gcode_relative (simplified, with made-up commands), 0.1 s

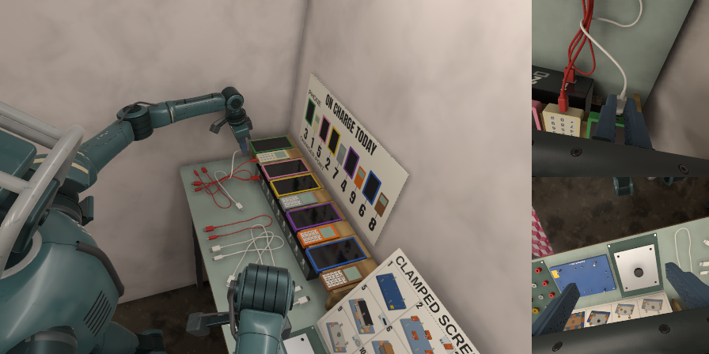R 362 -206 268, 0 0 -100, 0 100 0, 110. L 575 539 100, 23 1 -97, -1 100 0, 11. Base. Camera 257 -405 866, 30 68 -67, 94 -33 9

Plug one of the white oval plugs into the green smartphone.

T2 G91 G1 X1.9 Y0.8 Z1.0 A0.4 B0.2 C0.0 S0.2
